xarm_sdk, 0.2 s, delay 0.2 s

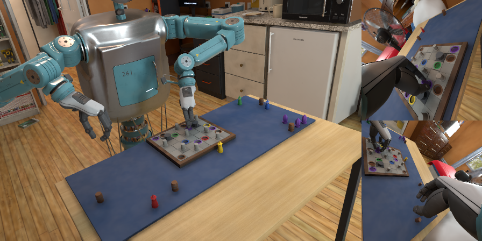R 512 -311 947, 0 0 -100, 79 62 0, 21, tips 15 29 124, 24 65 125, 6 65 125. L 469 30 828, 0 0 -100, -87 49 0, 3, tips 15 -33 124, 16 -59 126, 6 -44 66. Base. Camera 1234 -482 1341, -74 47 -48, 58 81 -11
right.set_servo_cartesian([511.7, -311.5, 947.5, 180.0, 0.1, 128.2])
right.set_gripper_position(182)
right.move_thumb(15.0, 29.1, 124.1)
right.move_index(23.9, 64.9, 124.9)
right.move_middle(6.4, 64.5, 125.1)
left.set_servo_cartesian([469.4, 30.4, 827.6, -179.9, -0.2, -119.1])
left.set_gripper_position(29)
left.move_thumb(15.0, -33.1, 124.3)
left.move_index(15.7, -58.5, 125.7)
left.move_middle(6.4, -44.2, 66.3)
base.move(0.0, 0.0, 0.0)

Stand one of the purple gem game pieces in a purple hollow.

right.set_servo_cartesian([511.7, -311.5, 947.5, 180.0, 0.2, 128.3])
right.set_gripper_position(178)
right.move_thumb(15.0, 29.3, 124.1)
right.move_index(23.9, 64.5, 124.9)
right.move_middle(6.4, 64.2, 125.0)
left.set_servo_cartesian([469.7, 30.4, 824.9, -179.8, -0.2, -119.1])
left.set_gripper_position(0)
left.move_thumb(16.0, -37.0, 123.3)
left.move_index(16.7, -54.5, 124.7)
left.move_middle(6.3, -44.2, 66.1)
